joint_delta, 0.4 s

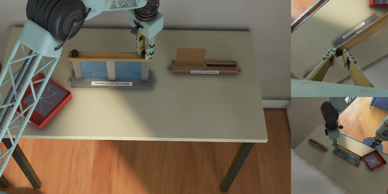R joints 36 46 81 0 53 7, 764 -522 224, 0 0 -100, 67 74 0, 28. Torso joints 161. Camera -313 -532 1614, 52 0 -85, 2 -100 1

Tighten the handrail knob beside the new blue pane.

R500499502499497878494
